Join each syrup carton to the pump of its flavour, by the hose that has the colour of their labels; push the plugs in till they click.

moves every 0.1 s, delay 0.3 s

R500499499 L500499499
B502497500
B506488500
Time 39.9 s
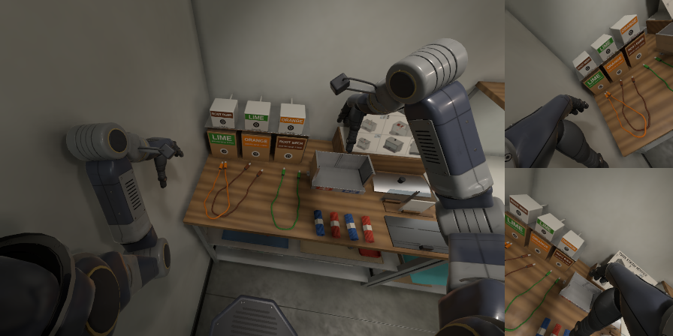C551 R563584350500600500513500599096t515488623i521606624m504606625r487607622l472604602e604585287 L441611340500600500487500401096t515512623i521394624m504394625r487393622l472396602e438626280

R501500499 L501500499 B512476500
B519465501
B524456501
B527449501
B528446500
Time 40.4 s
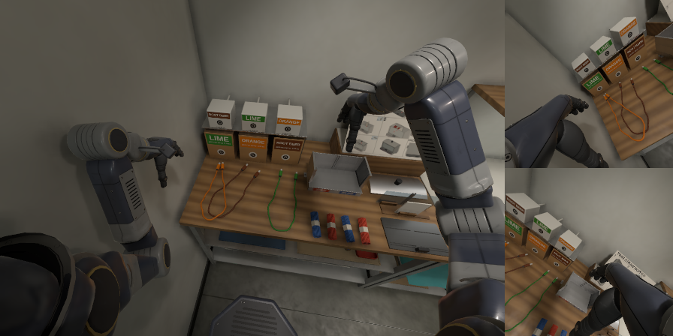C551 R563583351501600500513500599096t515488623i521606624m504606625r487607622l472604602e605585288 L442611341501600500487500401096t515512623i521394624m504394625r487393622l472396602e439626280

B528445501
B527448501
B525453501
B521460500
B516469500
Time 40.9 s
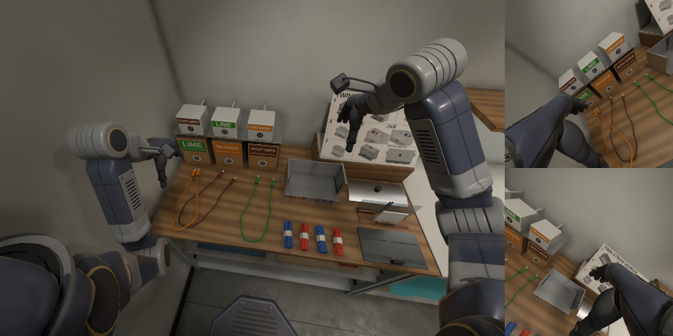C551 R562584350499600500513501599096t515488623i521606624m504606625r487607622l472604602e600585286 L440611340500600499487499401096t515512623i521394624m504394625r487393622l472396602e434626278

B511480500
hold
hold
hold
hold
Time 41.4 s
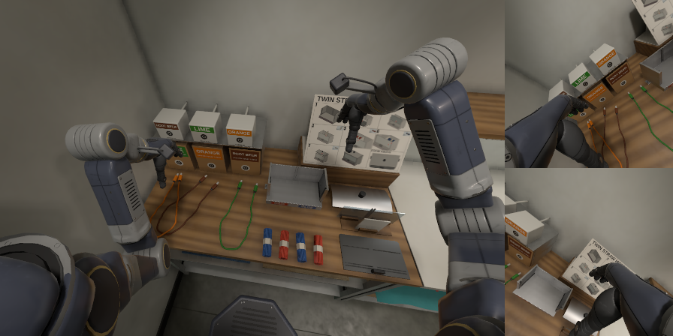C551 R562584350499600500513501599096t515488623i521606624m504606625r487607622l472604602e601585286 L440610340499600499487499401096t515512623i521394624m504394625r487393622l472396602e435626278

hold
hold
hold
hold
hold
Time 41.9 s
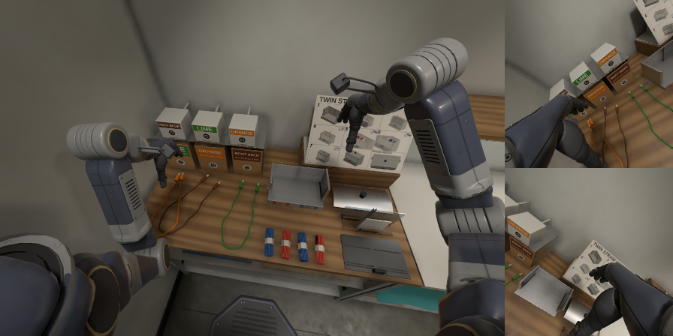C551 R563584351500600500513500599096t515488623i521606624m504606625r487607622l472604602e604585288 L441611340500600500487500401096t515512623i521394624m504394625r487393622l472396602e439626280

hold
R499501498 L499501498
R500507499e500507500 L500506499e500507501
R501514500e500514501 L501514500e500514502
R501520500e499520501 L501520500e500520501
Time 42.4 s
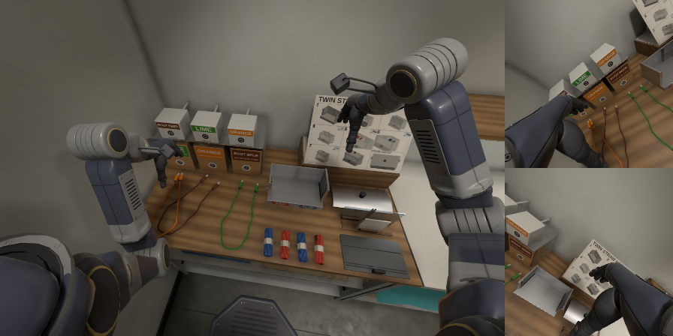C551 R563584350500600500513500599096t515488623i521606624m504606625r487607622l472604602e604585287 L441611340500600500487500401096t515512623i521394624m504394625r487393622l472396602e438626280

R500524499e499524499 L500525499e501523497
R499526498e499525498 L499526498e502524495
R499522498e500522499 L499522498e501521498
R500519498e500520500 L500519499e500520501
R500518499e500519501 L501519499e499520502
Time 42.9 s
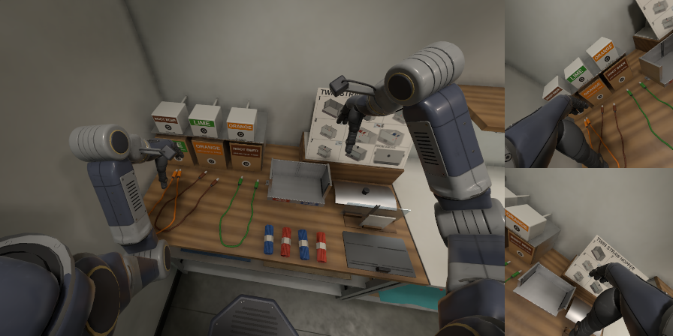C551 R563585351500600500513501599096t515488623i521606624m504606625r487607622l472604602e603585287 L441612340500600499487499401096t515512623i521394624m504394625r487393622l472396602e438626278

R500520499e499520501 L501520499e500520501
R500520499e499521501 L500520499e500520500
R500520498e499520500 L499520499e500520500
R499518498e500519501 L499519498e500520501
R499516499e500517502 L500516498e499519504
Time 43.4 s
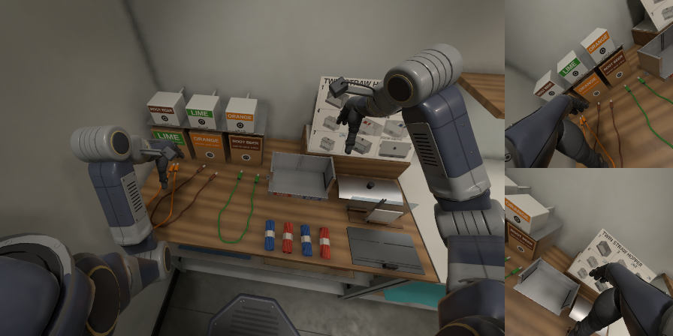C551 R563586351500600500513500599096t515488623i521606624m504606625r487607622l472604602e603585287 L441612340500600500487500401096t515512623i521394624m504394625r487393622l472396602e438626278

R500511499e500513503 L500510499e497515508
L500504500
hold
hold
hold
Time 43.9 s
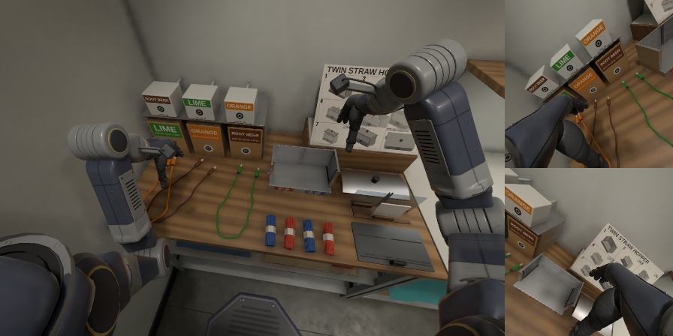C551 R563584351500600500513500599096t515488623i521606624m504606625r487607622l472604602e604585287 L441610340500600500487500401096t515512623i521394624m504394625r487393622l472396602e438626279

L500500498
hold
Li499500500m500508500r500503501
Li497500500m500530494r500525500l501510505
Li495500500m501553474r501555484l504540505
Li495500500m502551453r502559458l507562483
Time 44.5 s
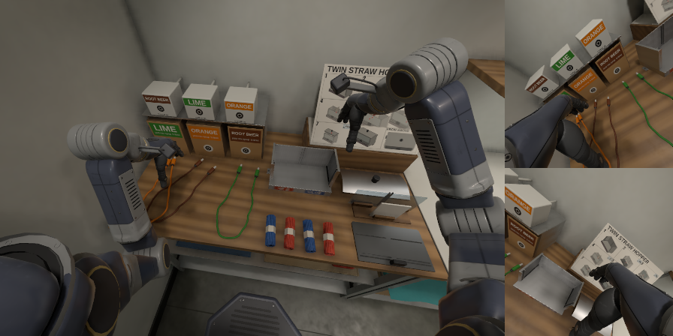C551 R563584351500600500513500599096t515488623i521606624m504606625r487607622l472604602e604585287 L441611340500600500487500401096t515512623i521394624m504394625r487393622l472396602e438626280

Lm502530457r502538446l506552457
Lm501509475r502512462l503524456
Ll500502474
Ll500499491
Lr500500499l500499497
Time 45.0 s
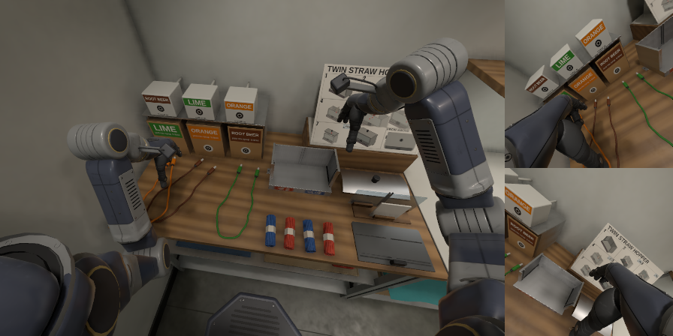C551 R563584351500600500513500599096t515488623i521606624m504606625r487607622l472604602e604585287 L441611340500600500487500401072t515512623i515395624m506455582r489459583l478459587e438626280

Ll501500498
hold
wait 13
R499501499501499501500 L500502501501498499500t500497501i500508502
R499504499503497501500 L501504503501496498500t500489502i500517502
R500509498506495502500 L502508506502493497500t500489501i500516501
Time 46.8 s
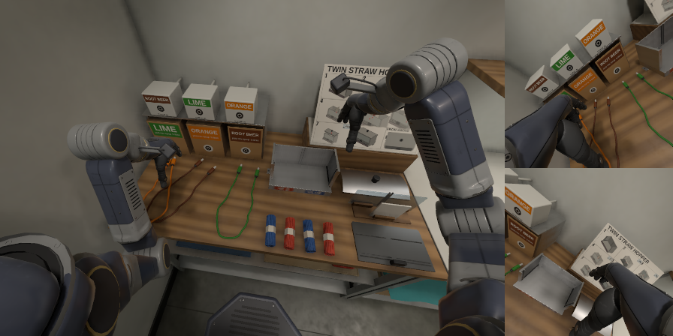C551 R563584351500600500513500599096t515488623i521606624m504606625r487607622l472604602e604585287 L441611340500600500487500401072t515512623i515395624m506456575r490460567l479461560e438626280

R500513498509493503500 L503512508503490495500t500488500i500511500
R499516498511490504500 L504516511503487494500t500490500i500510500
R499518498513489505500 L505518514504485493500t500489500i500512500
R499520498513489506500 L505520515505485492500t500488500i500511500
R499520498513488506500 L505520514505484492500t500490500i500512500
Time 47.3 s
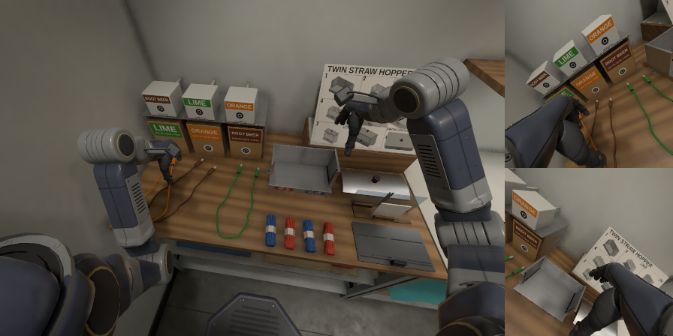C551 R562588351496600508506492600096t515488623i521606624m504606625r487607622l472604602e605592282 L442614343505600503498503400051t515500625i515412625m506456575r490460567l479461560e440628276

R498519498514488505500 L504520514505484492500t500490500i500505500
R498519498514488505500 L505519515505484492500t500491500i500506500
R498520499513488505500 L505519515504484492500t500490500i500504500
R499521499513489506500 L505520514504484493500t500497499i500507499r500500499
R500521499513489506500 L505520514505484493500t501485496i502520494m500500497r500500497l500500498
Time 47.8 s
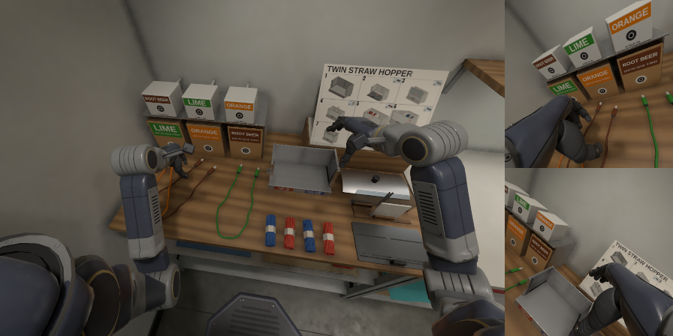C551 R561598351482594529486468594096t515488623i521606624m504606625r487607622l472604602e601613263 L445625352517598513527508404027t515484625i515428626m506456574r490460566l479461560e446632266

R499520499514488505500 L505519514505484492500t500498499i500503499m500500499r500500499l499500500
R499520499514488505500e481512481 L505519514505484492500t501488497i502509497m500500498r500500499l500500499
R499520500513489505500e485508486 L506520515505484492500t499504502i498489503m500500502r500500502l500500501
R500518500512490504500 L506520515504484492500r500500501
R499515500510492503500 L505520514504484492500i498491502
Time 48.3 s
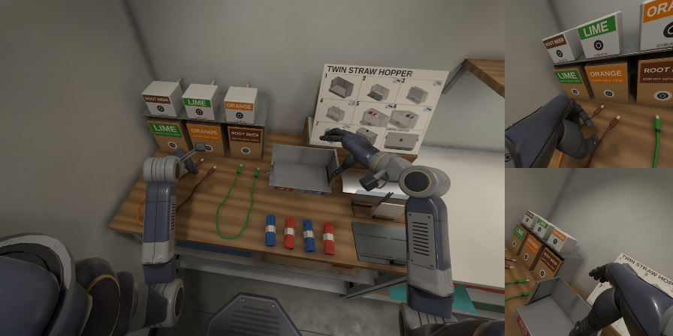C551 R560609352465581546472444578096t515488623i521606624m504606625r487607622l472604602e588626246 L448636362525593527556509418005t516470622i516444622m506456573r490460565l479461559e449633259

R499510499507494503500 L505519514505484492500
R499506499505496502500 L506519514505485492500i500499500
L505519513504486493500
L505518511503488494500
L504515508502492496500
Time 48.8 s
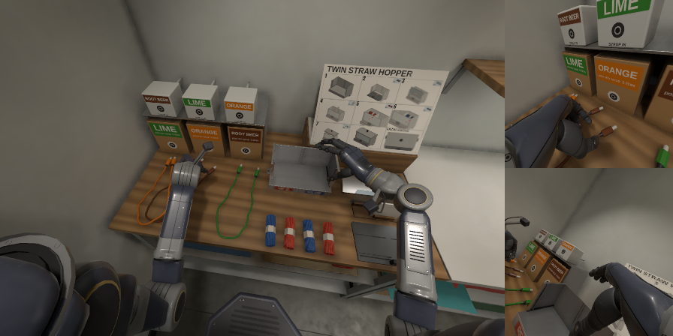C551 R559617353450568554466427560096t515488623i521606624m504606625r487607622l472604602e581630241 L451647371528586543579505439013t515473624i515433625m506456575r490460566l479461560e450634259

L502513505501495498500
L501509503
L501504501
L500501499
L499500499
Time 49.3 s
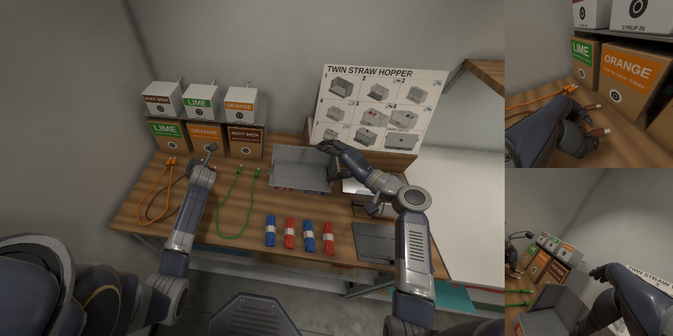C551 R559618353449566555465426558096t515488623i521606624m504606625r487607622l472604602e580630241 L453656377526581552589500455014t515474624i515433625m506456575r490460566l479461560e451633262

hold
hold
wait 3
R499499498 L500498498
hold
hold
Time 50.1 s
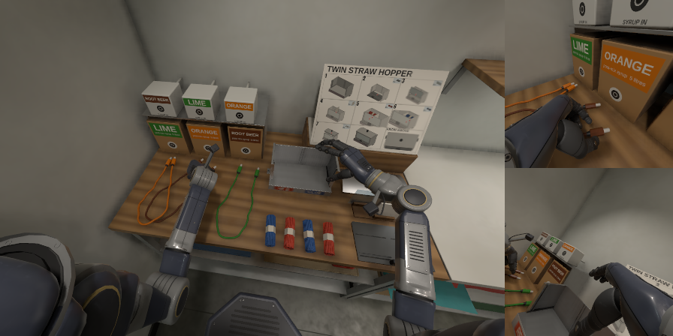C551 R559618353449567555465426558096t515488623i521606624m504606625r487607622l472604602e581630241 L453657377526581552589500455014t515474624i515433625m506456575r490460566l479461560e451633262

hold
L499501500
L498503501
L498503502501501500500
L499503502501502500500
L499504502500503500500
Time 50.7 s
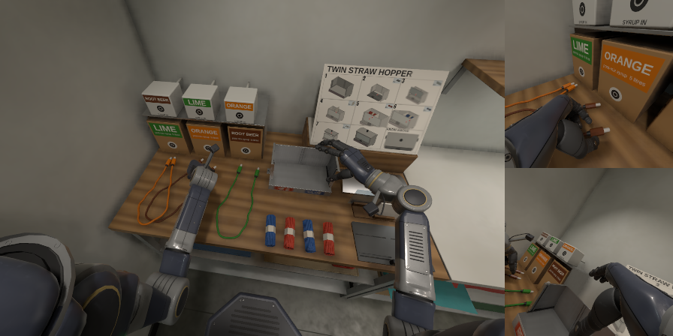C551 R559618353449567555465426558096t515488623i521606624m504606625r487607622l472604602e580630241 L453657377526581552589500455014t515474624i515433625m506456575r490460566l479461560e451633262

L498504502
L498503502500502499500
L499504501
L500504500
L500505500
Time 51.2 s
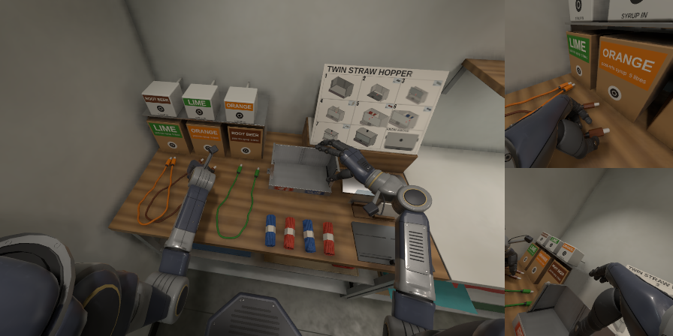C551 R559618353449567555465426558096t515488623i521606624m504606625r487607622l472604602e580630241 L453660379528581552588500452014t515474624i515433625m506456575r490460566l479461560e450633262

L500505499
L499504499
L499505499
L500505499
L500505499
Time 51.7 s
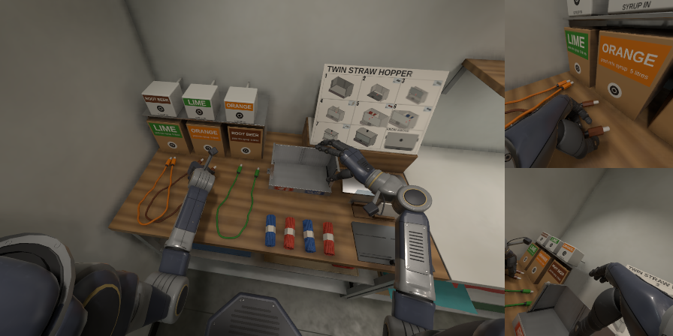C551 R559618353449567555465426558096t515488623i521606624m504606625r487607622l472604602e580630241 L453662379529581551587500451014t515474624i515433625m506456575r490460566l479461560e450633262

L500504499
L499504499
L500505499
L500507499
L500500500500500500500
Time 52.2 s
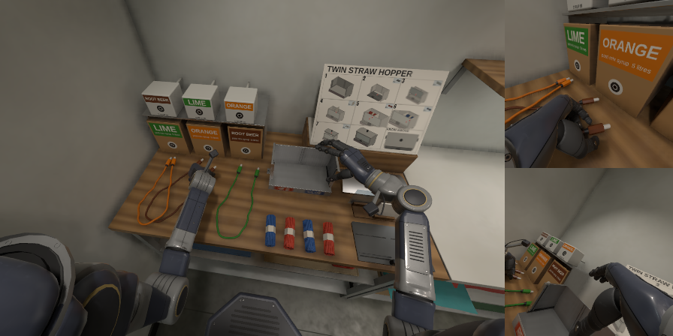C551 R559618353449567555465426558096t515488623i521606624m504606625r487607622l472604602e580630241 L453665380529581551587500451014t515474624i515433625m506456575r490460566l479461560e450633262

hold
Lt498501500
hold
hold
hold
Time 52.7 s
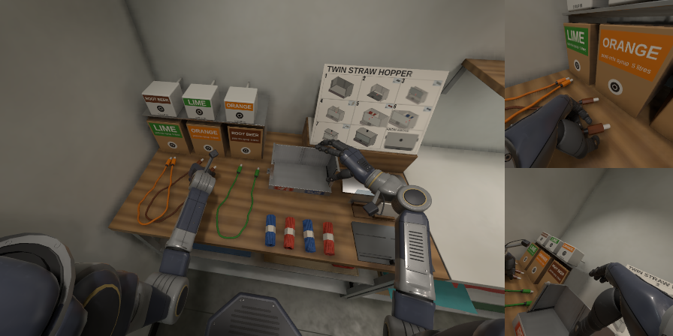C551 R559618353449567554465426558096t515488623i521606624m504606625r487607622l472604602e580630241 L453665380529580552587500451014t516473624i515433625m506456575r490460566l479461560e450633262

Lt499498500i500502500
L500501499t499496500i500504500
Li500504500
L499502499t499495500i500504500
Lt499495500i500504500
Lt499495500i500505500
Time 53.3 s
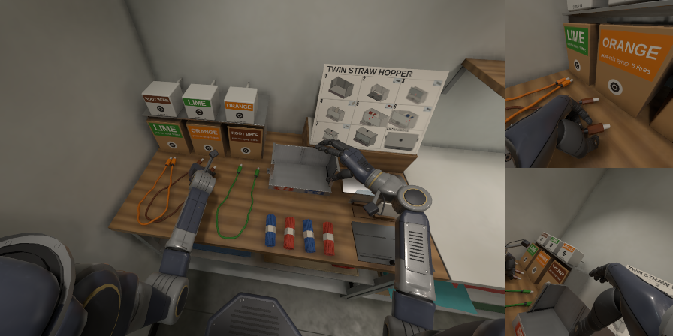C551 R559618353449567555465426558096t515488623i521606624m504606625r487607622l472604602e580630241 L453665380529580552587500451012t516472624i515435625m506456574r490460566l479461560e450633262

Lt499494499i501505500
Lt499491497i501508497m500500499
Lt501476490i504522490m500500497r500500498l500500498
L499500499t503463482i507534481r500500497l501500497
L500496499t504460479i508536479m500500497
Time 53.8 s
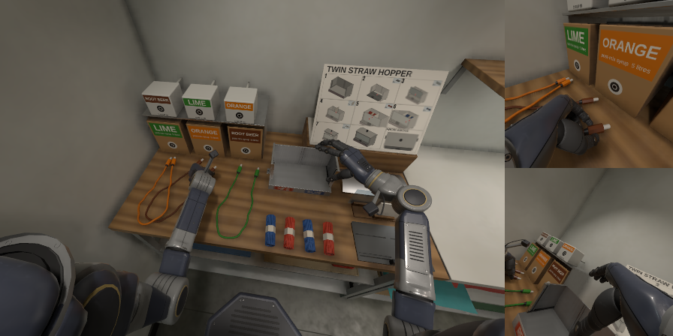C551 R559618353449566555465426558096t515488623i521606624m504606625r487607622l472604602e580630242 L453665380529580552587500451006t517469625i515439626m506456574r490460566l479461560e450633262

L501490499t503464482i507534481m500500497r500500497l501499497
L504484499500499501500t502471488i505527487m500500497r500500497
L510482499500496501500t501479493i504520492m500500497l500500498
L516482499499494500500t501482494i503517494m500500497r500500497l500500498
L522484499499492500500m500500497l500500498
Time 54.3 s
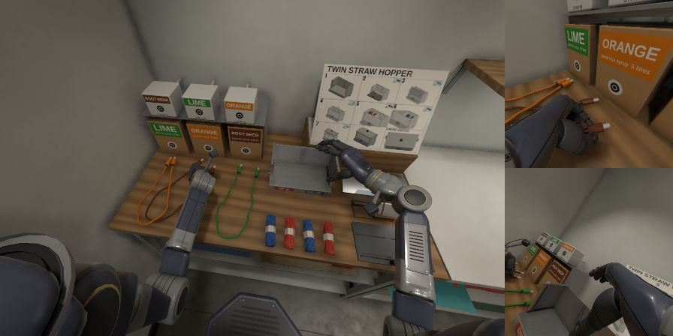C551 R559618353449567554465426558096t515488623i521606624m504606625r487607622l472604602e580630241 L453664379529581551587500451003t517466624i516441625m506456571r490460563l479461556e451633262

L527486499499490500500m500500497r500499497l500499498
L532491499498489500500
L534493500498488500500t503480492i502520491m500500497l500499498
L535495501498488501500t504476490i503524489m500499498r499499499
L535497502498488501500t504482494i502518493m500499498r499499499l500499499
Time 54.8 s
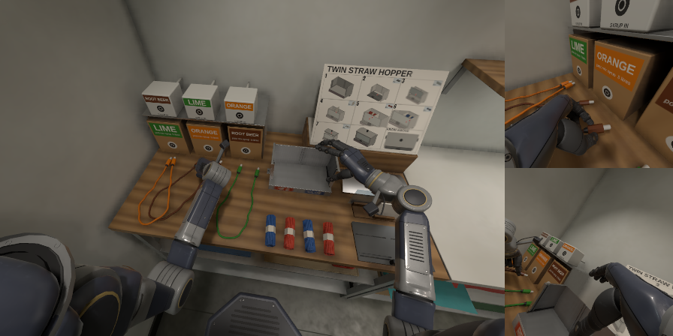C551 R559618353449567555465426558096t515488623i521606624m504606625r487607622l472604602e580630241 L462655379522582554593500463004t515467624i517440626m506456566r491460558l479460553e453632268

L533499505499488500500
L531500507499489500500r500499499
L525500508498491500500r500498499
L519500508498493500500
L512500507499495500500
